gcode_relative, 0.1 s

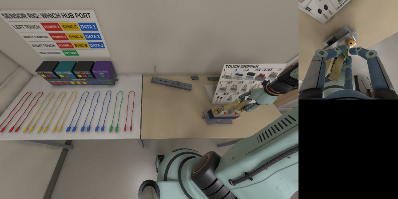R 318 -355 185, 3 -4 -100, -89 -46 0, 18, tips 0 -21 147, 10 6 143, -16 10 146. Base. Head 0 58. Camera 37 210 705, 53 0 -85, 0 -100 0

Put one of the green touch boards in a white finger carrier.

G91 G1 X0.1 Y-0.2 Z-1.5 A0.0 B0.0 C0.0 S4.0
M100 (middle) -1.5 -0.3 0.2
